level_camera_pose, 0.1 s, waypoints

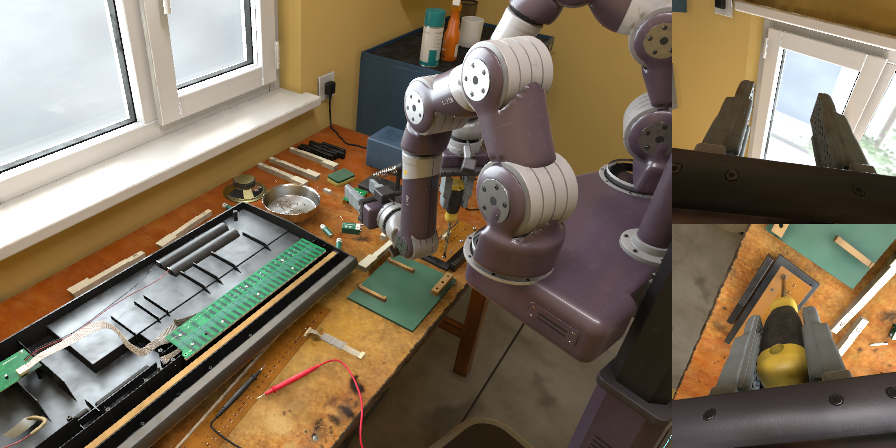R 276 618 994, 1 100 0, -99 1 -11, 32. L 78 620 1030, -44 5 90, -90 0 -44, 50. Base. Camera 1553, 2 57 82, 100 -4 0
R569655498501600500401501489032 L519655507456505590410500456050 B500500500

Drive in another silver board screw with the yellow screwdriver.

R569657498500600499401500511000 L519655508458505590409500458050
